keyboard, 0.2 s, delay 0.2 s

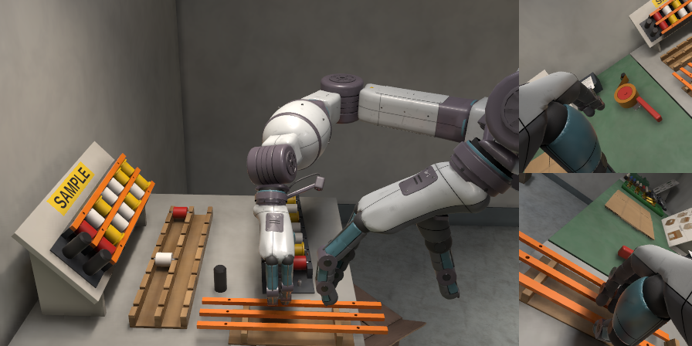R 42 660 866, 0 100 -4, -6 -4 -100, 19, tips 22 38 153, 33 78 155, 9 78 155. L 157 391 525, 0 100 0, 100 0 -4, 119, tips 22 14 152, 30 -130 154, 6 -130 154. Base. Camera 726, 0 42 91, 100 0 0

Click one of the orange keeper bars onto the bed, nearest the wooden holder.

R> f3 x10 thumb 0 3 0 index 0 -4 0 middle 0 -3 0
